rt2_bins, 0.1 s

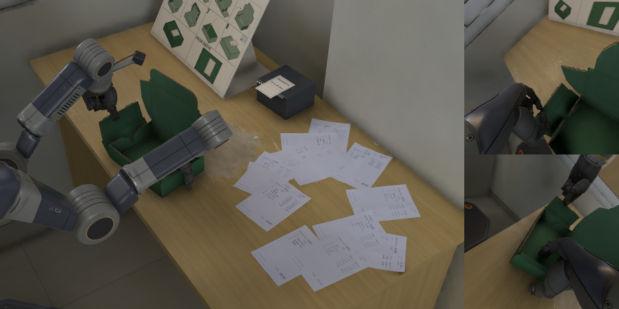R 545 -68 17, 1 1 -100, -18 98 1, 61, tips 15 9 125, 24 83 126, 7 86 126, -10 40 67, -22 40 60. L 481 139 82, 4 -22 -97, -17 -96 21, 0, tips 21 -37 106, 19 -58 105, 6 -45 62, -10 -44 56, -22 -42 51. Base. Camera 65 -1042 1060, 41 62 -67, 84 -54 0

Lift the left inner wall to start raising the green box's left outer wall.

0 128 128 128 128 128 128 87 128 128 128 128 128 128 128 128 128 128 128 128 128 128 128 126 135 135 128 128 128 238 127 132 128 127 125 129 128 128 130 128 128 129 128 128 128 128 128 128
